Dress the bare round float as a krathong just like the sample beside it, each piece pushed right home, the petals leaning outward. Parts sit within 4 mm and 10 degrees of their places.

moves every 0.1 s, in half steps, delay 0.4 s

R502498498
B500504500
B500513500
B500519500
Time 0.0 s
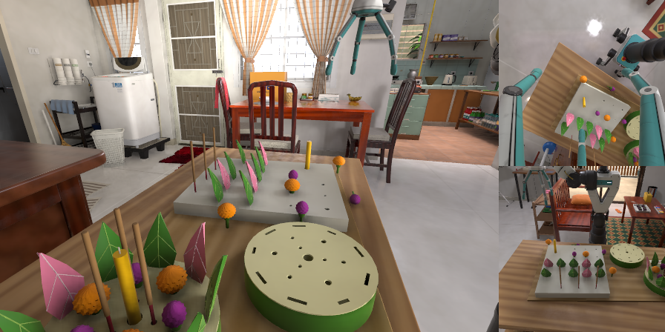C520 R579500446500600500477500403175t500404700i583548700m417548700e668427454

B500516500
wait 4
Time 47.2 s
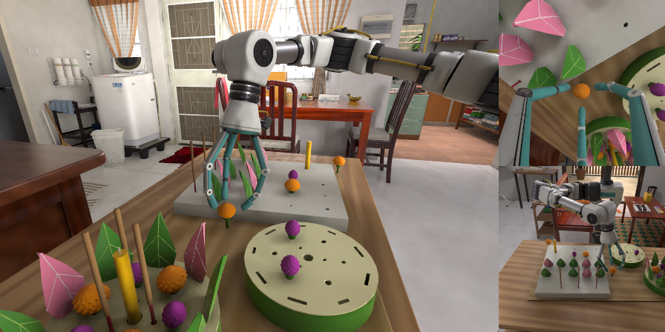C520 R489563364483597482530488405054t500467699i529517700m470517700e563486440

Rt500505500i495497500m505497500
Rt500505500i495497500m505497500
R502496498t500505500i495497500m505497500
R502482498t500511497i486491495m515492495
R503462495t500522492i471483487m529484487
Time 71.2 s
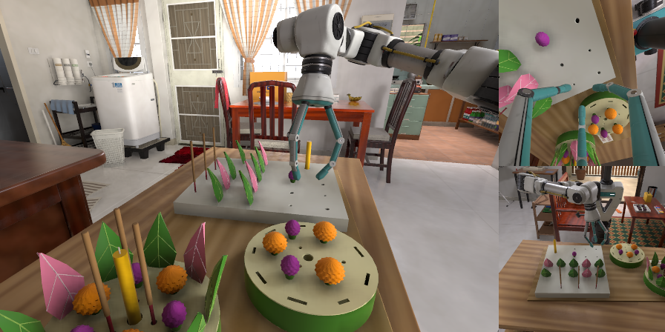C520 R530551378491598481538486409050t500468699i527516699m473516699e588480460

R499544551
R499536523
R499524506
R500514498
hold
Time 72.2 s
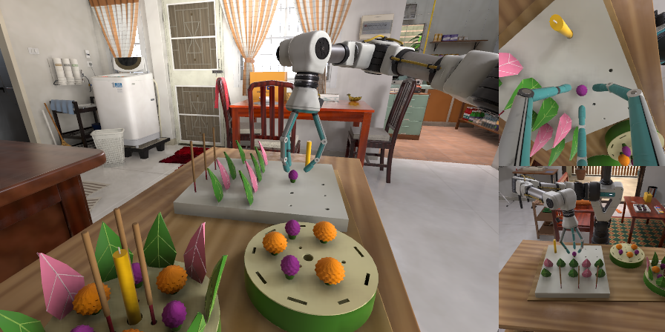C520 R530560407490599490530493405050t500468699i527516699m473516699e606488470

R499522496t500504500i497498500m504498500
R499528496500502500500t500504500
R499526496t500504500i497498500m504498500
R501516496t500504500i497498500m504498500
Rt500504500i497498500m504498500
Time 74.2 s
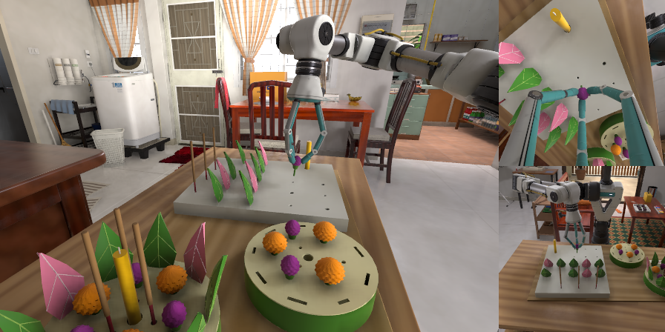C520 R530551400491599490534494406017t500486698i516509699m489507699e603484469

R513478330498452500500
R514478332498450500500e404470402
R514480332498450498500
R514494334498450500500
R513514340496454501500i462476479m535482481
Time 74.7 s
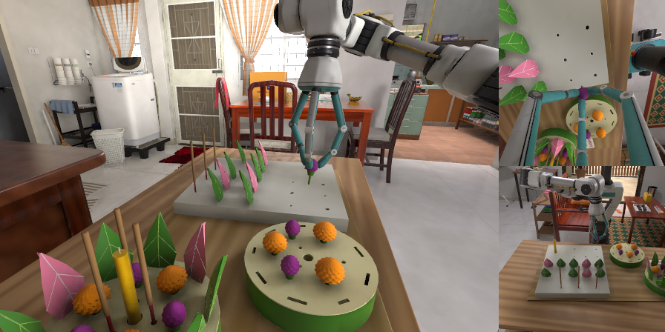C520 R532544369495599489562494422015t500488697i515510699m490506698e584474455

R511542369496462501500
R510560404496472501500
R507562443498484500500
R504552471498492500500
R503536487t500524490i461476478m535482481
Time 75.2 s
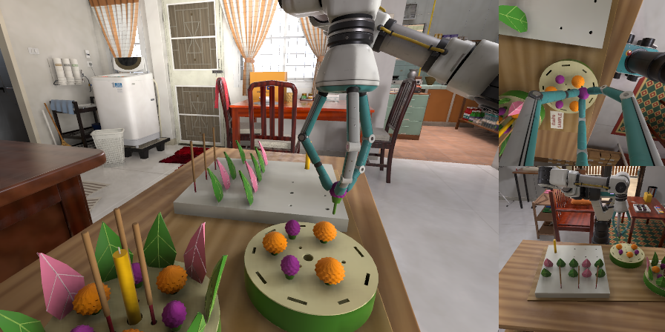C520 R535543336500599487585494447015t500488697i516509699m490506698e564469431

R503522493
hold
R502504498
hold
hold
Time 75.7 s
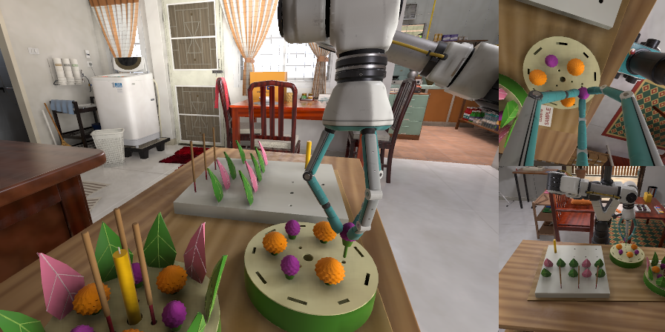C520 R536554326501599486589493456015t500488697i516509699m490506698e556474422

hold
R499498496505500497500i461475478m535483482
R496500493511500494500
R494500489516500490500
R494502489516500490500t501524491i461477479
R496504491513500493500
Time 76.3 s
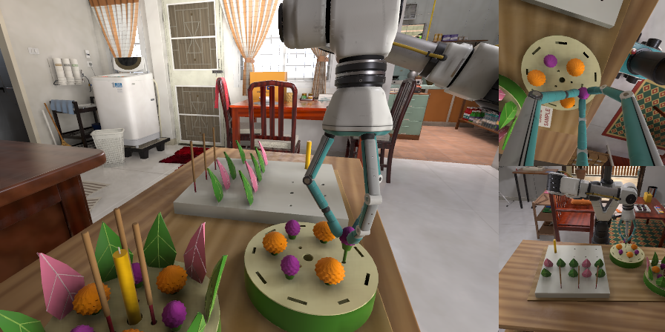C520 R536555326501599486589493456015t500488697i516509699m490506698e555475422

R499508494
R502512498
R502516500t501524491i460479478
R502522500
R502526498
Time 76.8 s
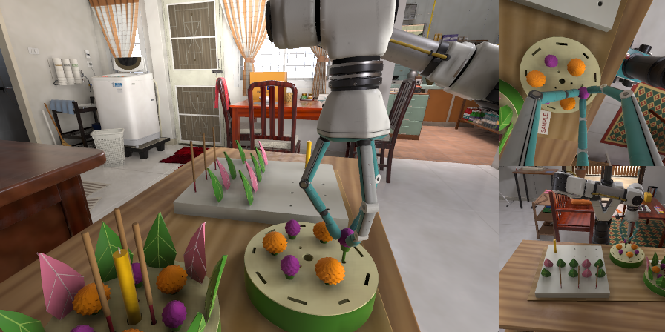C520 R535556325506600494589492455015t500488697i517508699m492507698e552474415

R502526498e496510501
R502522498
Rt501523491i459479478m533482482
R502506498
hold
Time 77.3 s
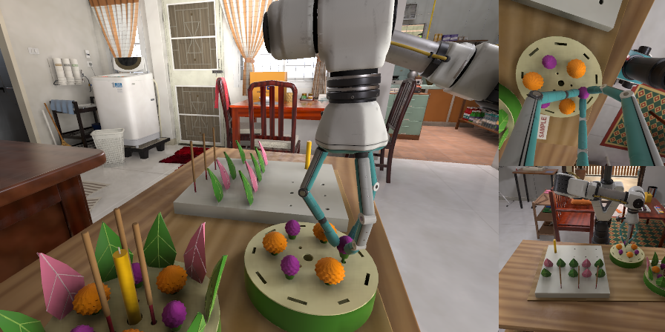C520 R535559325507600496589492455015t500488697i517508699m491507698e551476414

hold
Rt501512496i478489491m517491492
R502504498t500499500i500500501m500500501
R502502498i501500500m499500500
Rt500498500i501501500m499500500
R502500498t500498500i501501500m499501500
Rt500498500i501501500m498501500
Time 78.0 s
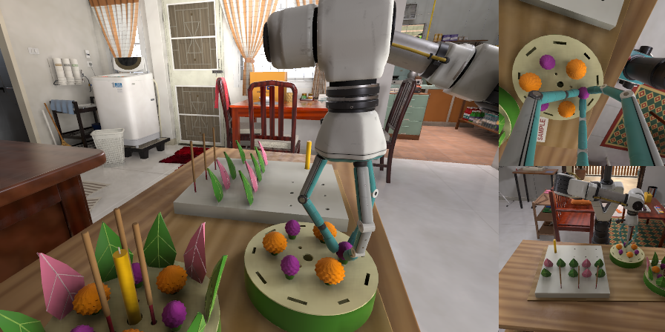C520 R535562325507600496589492455017t500487697i518509699m491508698e551476413

R502496498t500490501i507504500m488506500
R502490498t500489502m488506501
R498474500500498498500i504503500m490504501
R493454508i499500500
R477430527499494496500
R459416549498490492500
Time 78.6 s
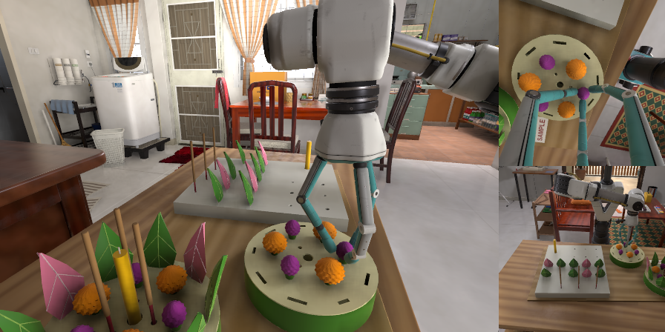C520 R535562325507600496589492455026t500482698i521511699m486510699e551476413

R437424579498486488500
R419444603497484486500
R408468617497482486500
R404484626497482486500
R402492629497480486500
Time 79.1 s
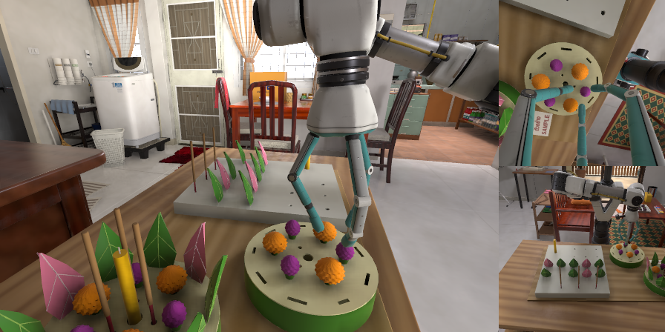C520 R532552329509599495590490458041t500473699i524513699m476514700e553474416

R402498629497480484500
R404502628495482487500
R409508623495482487500
R430524605496486491500
R451540580499488494500
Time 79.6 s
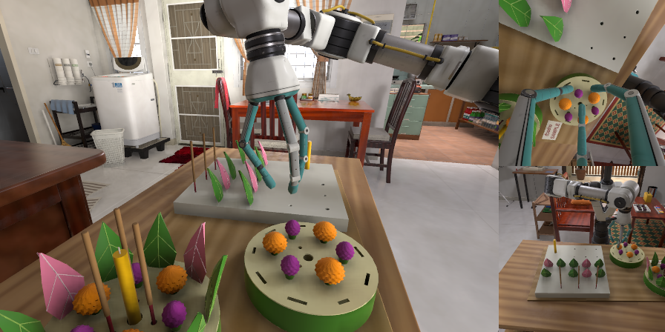C520 R514545352520598494593480469041t500473699i524513699m476514700e556479426

R477546548
R493538524502496500500
R502528508
R504516501
R506510499
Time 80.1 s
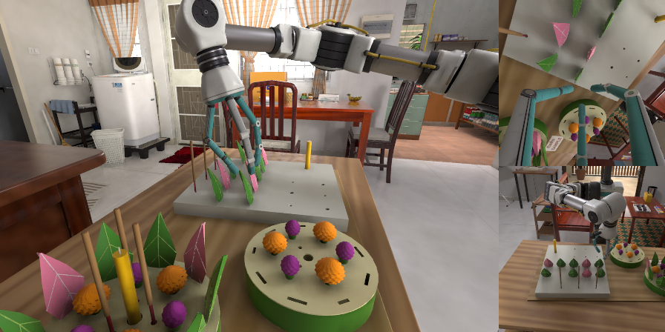C520 R498548375529595493593470481041t500473699i524513699m476514700e554485426

hold
R504500497
hold
hold
R505510497500498500500t500505500i496498500m504497500e498506500
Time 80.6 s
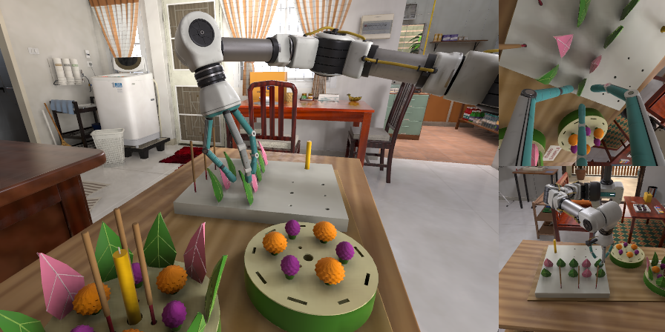C520 R497554379530595494594470482041t500473699i524513699m476514700e554488427

R510522498500496500500e498506502
R512530498500494498500t500505500i496498500m504497500
R512526499t500505500i496498500m505498500
R510518498t500505500i496498500m505498500
R506508499500498500500t500505500i496498500m505498500
Rt500505500i496498500m504497500
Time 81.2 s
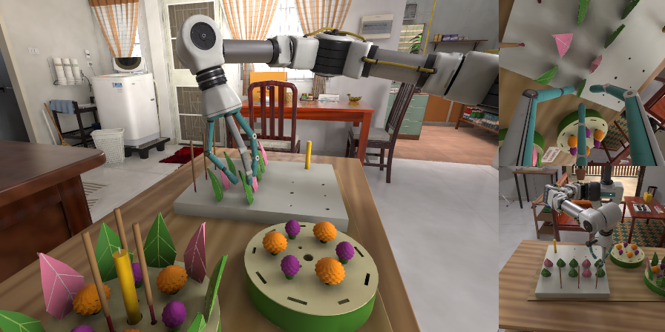C520 R498556379530595495594470483034t500477699i521512699m479512700e554489427

R502498498t500505500i496498500m504497500
Rt500505500i496498500m504497500
Rt500505500i496498500m504498500
Rt500501500i496497500m505498500
Rt500505498i494496498m507496497
